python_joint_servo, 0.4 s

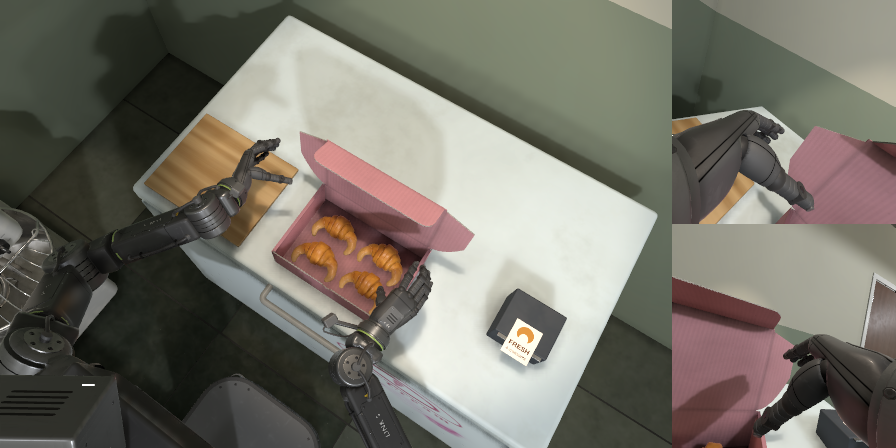R joints 28 45 -52 124 -31 -65 105, 553 -151 202, 77 25 -59, 64 -40 66, 81, tips 13 -11 103, 17 85 105, 3 90 105, -11 90 102, -23 88 85. L joints 28 39 -35 111 -6 -55 131, 626 188 214, 75 -57 -35, -61 -79 0, 81, tips 13 9 104, 18 -87 105, 3 -87 105, -11 -88 102, -23 -84 88. Torso joints 808. Base. Camera 256 -202 1183, 31 21 -93, 56 -83 0
right.servo_j([0.481, 0.783, -0.916, 2.171, -0.543, -1.135, 1.828])
right.gripper.move(0.081)
right.move_thumb(0.013, -0.011, 0.103)
right.move_index(0.017, 0.085, 0.105)
right.move_middle(0.003, 0.090, 0.105)
right.move_ring(-0.011, 0.090, 0.102)
right.move_little(-0.023, 0.088, 0.085)
left.servo_j([0.480, 0.673, -0.607, 1.944, -0.096, -0.960, 2.284])
left.gripper.move(0.081)
left.move_thumb(0.013, 0.009, 0.104)
left.move_index(0.018, -0.087, 0.105)
left.move_middle(0.003, -0.087, 0.105)
left.move_ring(-0.011, -0.088, 0.102)
left.move_little(-0.023, -0.084, 0.088)
torso.move(0.808)
base.move(0.000, 0.000, 0.000)

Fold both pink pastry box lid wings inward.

right.servo_j([0.418, 0.881, -0.766, 2.149, -0.369, -1.028, 2.106])
right.move_thumb(0.013, -0.010, 0.103)
right.move_index(0.017, 0.089, 0.104)
right.move_little(-0.024, 0.088, 0.085)
left.servo_j([0.480, 0.672, -0.608, 1.943, -0.098, -0.959, 2.284])
left.move_little(-0.023, -0.086, 0.087)
